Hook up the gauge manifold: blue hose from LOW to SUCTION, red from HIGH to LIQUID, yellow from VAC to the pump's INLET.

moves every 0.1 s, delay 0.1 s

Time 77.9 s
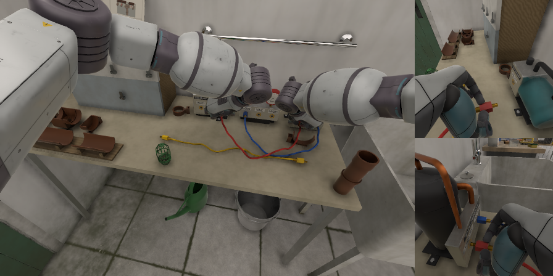C543 R601635413503587548595512472005t522538634i527572634m509556579e610536299 L516619408513589544599488495006t524462634i527428634m509444578e441524346 E516543

R500501502
R502502502
R503503501
R502504501 Lt501487494i502510495
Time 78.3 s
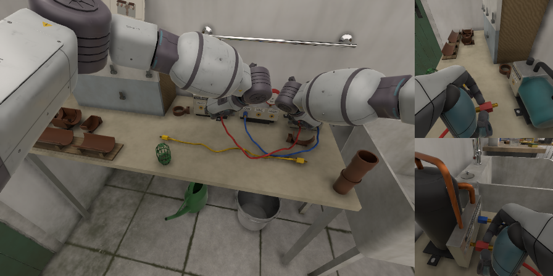C543 R601636414503587549595513472004t521539633i527572634m509556579e609537300 L516618408513589544599488495006t524462634i527428634m509444578e441524346 E516543

R500505501t505525487i504478487
R501504501t505521489i504481489m500501498
R503503501t504517492i503484492
R501502501t505520491i503482490
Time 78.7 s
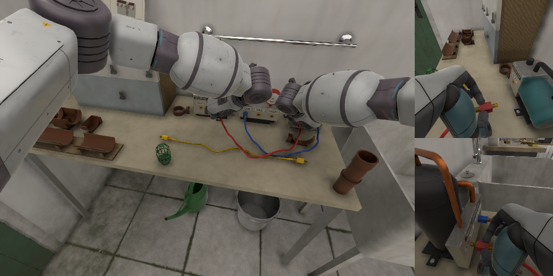C543 R602637415503587549595513472004t521539633i528572634m509556579e609538300 L516618408513589544599488495006t523462634i527428634m509444578e441524346 E516543

R500500501t505523489i504480488m500500501
R499499502t506525487i505478486
R499499502t506526486i505477485
hold
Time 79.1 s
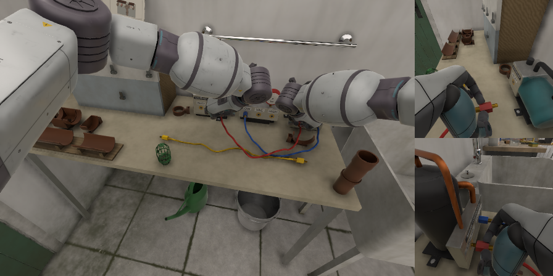C543 R602637415503587549595513472005t521538633i527571634m509556578e609537300 L516618408513589544599488495006t523462634i527428634m509444578e441524346 E516543

hold
R499499503501500500500
R499499505
R499500507501500499500
R499500509
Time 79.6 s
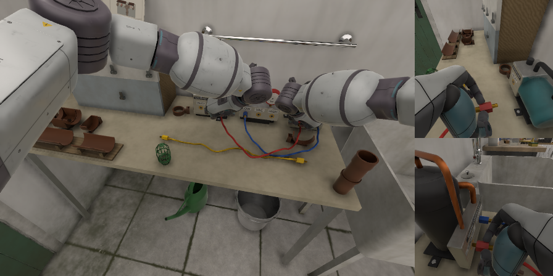C543 R602637416503587550595513471005t521539633i527572634m509556578e609538300 L516618408513589544599488495006t523462634i527428634m509444578e441524346 E516543

R499500509
R499499510
R499500512
R499500514i505477486
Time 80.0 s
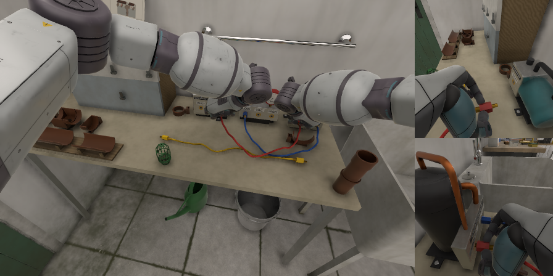C543 R602636417504586550595512471005t520539633i527572634m509556578e607539301 L516618409513589544599488495006t523462634i527428634m509444578e441524347 E516543

R498501512
R499501511
R499501511
hold
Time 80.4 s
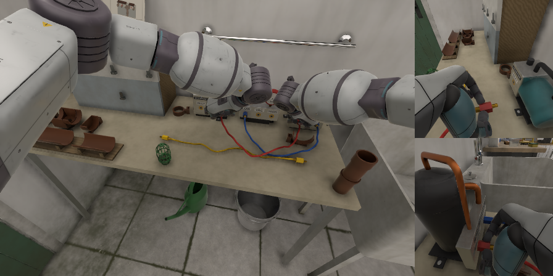C543 R602636420504586550595512471004t519540632i527573634m509556578e605540303 L516618409513589544599488495006t523462634i527428634m509444578e441524347 E516543

hold
R500500506
R500500501
R500501499
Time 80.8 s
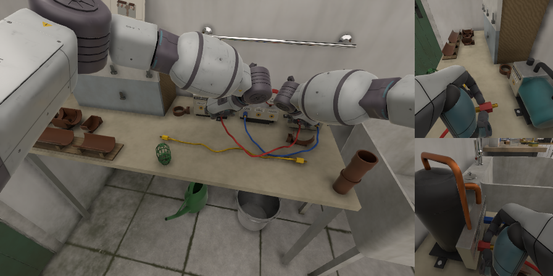C543 R602636419504586551595512471004t519540632i527573634m509556578e606539302 L516618409513589544599488495006t523462634i527428634m509444578e441524347 E516543

R500500498
hold
hold
hold
hold
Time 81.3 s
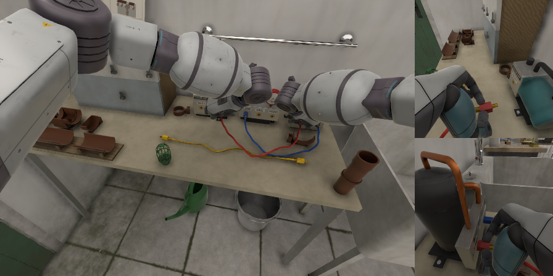C543 R602636418504586550595512471004t520540632i527572634m509556578e607539301 L516619408513589544599488495006t523462634i527428634m509444578e441524346 E516543

R500500500t503513494i502487494
Rt499500500i500499500
R501500501t500499500i500501500
hold
Rt501500499
R500498500t501499500i500501500
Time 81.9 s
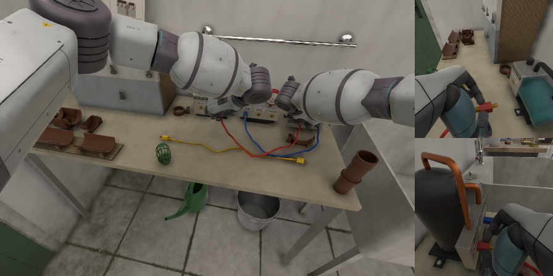C543 R602636418504586550595512472007t519538633i527574635m509556578e607539301 L516618408513589544599488495006t523462634i527428634m509444578e441524346 E516543

R499490495t501495500i499505500m500500501
R500481490t503491502i499511500m500499506e510481494 L502500500
R505472484t503491501i498512500m500500507 L508499498500501500500
R514469480t503496500i499507500m500500507 L517498496
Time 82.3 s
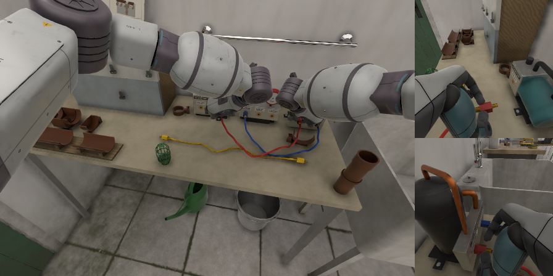C543 R602632416504586550595512472014t521533633i526579635m509556580e609535299 L516618408513589544599488495006t523462634i527428634m509444578e441524346 E516543

R531476479t502500499m500500507 L534498495500502500500
R546486479499500501500t501502500m500499506 L548500493499502500500
R554493480m500499505 L555500492499503500500t501486493i502511494
R554492481m500499503 L556498492499503500500t502483492i503514493
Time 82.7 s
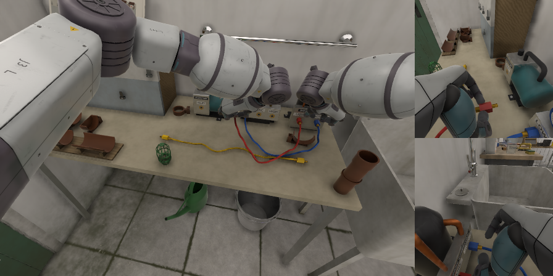C543 R617621406504586550595512471021t524530633i525586635m509555590e621526291 L532618406515589542599488492006t523462634i527428634m509444578e452525346 E516543

R552492479i500500501e534502468 L554498492499503500500t503480490i503516492
R550490480e532505468 L552498492499503500500t504478488i503518490
R548492481e526500471 L549499492t505476487i502520488
R544492484 L546498493500502500500
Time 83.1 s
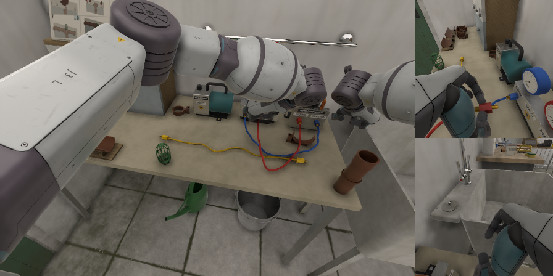C543 R639618398504587550595512472019t524530634i525586635m509554592e635526277 L556618402516590540599488488005t522461633i529428634m509444578e472529343 E516543

R535496486 L536501494499502500500t504480490i502516491
R525496491 L527499496t504481491i502515492
R513497495 L514499498500501499500t504485493i501512494m500499499
Lt504488495i499510496
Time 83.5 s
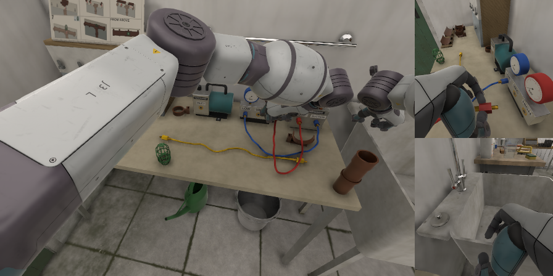C543 R652616393503587550595513472019t524530633i525586636m509554592e642525268 L570618399516591539598488486005t521461633i528428634m509444578e487532339 E516543

hold
Lm500501501
hold
R501500500
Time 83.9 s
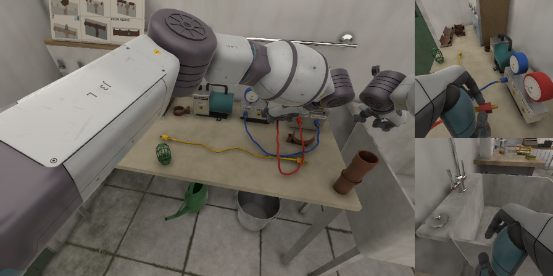C543 R653616392504587550595512472019t524530634i525586636m509554592e643525267 L570618399517591539598488486006t522462634i527428634m509444578e488532339 E516543

hold
hold
L502508512502498500500e507518499
L505518524503495500500e515536495
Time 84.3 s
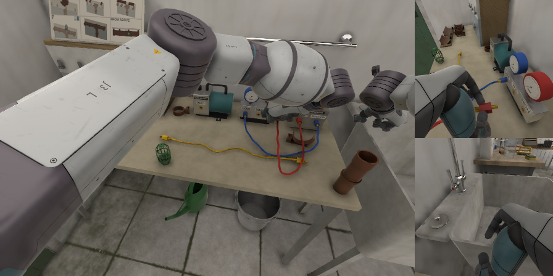C543 R653616393504587550595512472019t524530634i525586636m509554592e643525268 L570618399517591539598488486005t522462634i527428634m509444578e487532339 E516543

L507528527503495500500t504486493i502511494e520546492
L507529526504496500500t505483492i503513493e521544489
L504528518t504480490i503516491e516539489
L502521511502499499500t505478489i504518490e510529492
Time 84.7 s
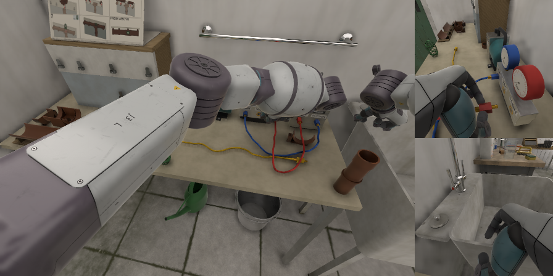C543 R653615392504587550595512472019t524530634i525586636m509554592e643525267 L572628411514589543599489492005t522462634i528428634m509444578e495548335 E516543

L501512505t505476487i502520488
Lt506474485i503522486
Lt506475487i505521488
Lt505479489i503518490m500499499
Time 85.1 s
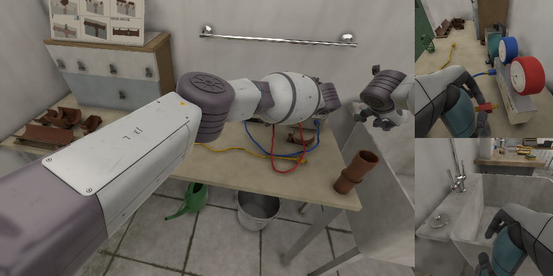C543 R653615392504587550595512472019t524530634i525586636m509554592e643525267 L573633413514589544599488493005t522461633i528428634m509444578e498556333 E516543

Lt505483492i503514493m500499497
L500501501t504487494i502511495m500499498
L501504506499500500500t504488495i501510495e508509495
L503508512498500501500m500500502e517515488
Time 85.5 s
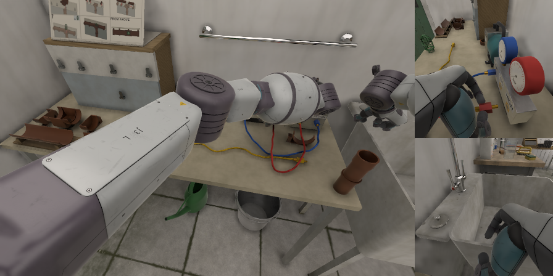C543 R653615392504587550595512472019t524530634i525586636m509554592e643525267 L573633413514588544599488492006t523461633i528428634m509443576e498556333 E516543

L504507512t504486494i502511495m500501502
L504502509t504483492i503513493
L503497507t504480490i503515491
L501499505t504481491
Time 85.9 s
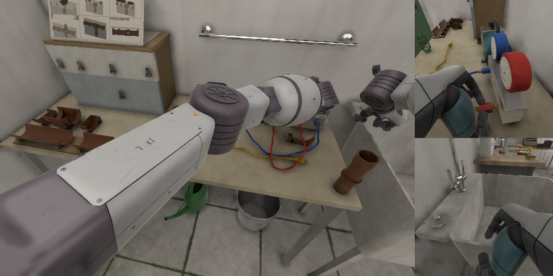C543 R653615392504587550595512472019t524530633i525586636m509554592e642525267 L574635418514590542599489493005t523462634i528428634m509444578e504560328 E516543

L501500504t503485493i501512494m500499499
L501502503t504487495i502509496
L499502502t504486494i502511495m501500500
L497503502t504483492i502513493m500501501
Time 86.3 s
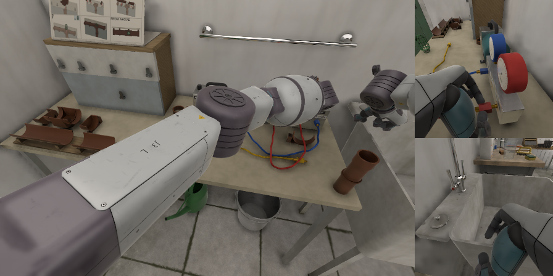C543 R653615392504587550595512472019t524530634i525586636m509554592e643525268 L575635419514589543599488493006t522462633i527428634m509443577e508560327 E516543

L498505503t505481491i503516492
L499506503t505478489i504518490
L499505502t506476488i504520488
L498504503t506474486i504522486
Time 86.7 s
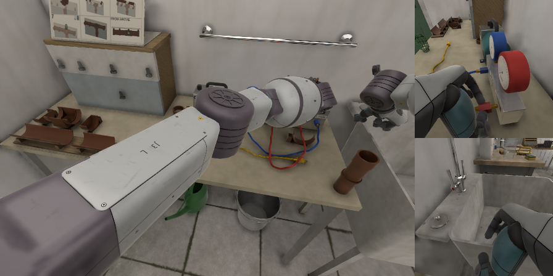C543 R653615392504587550595512472019t524530634i525586636m509554592e643525268 L574636420514589543599488493005t522461633i528428634m509444578e507561327 E516543

L498502503
L501499501t506477489i504519489
L501497501t505479490i503518490
L501497501t506477488i504520488
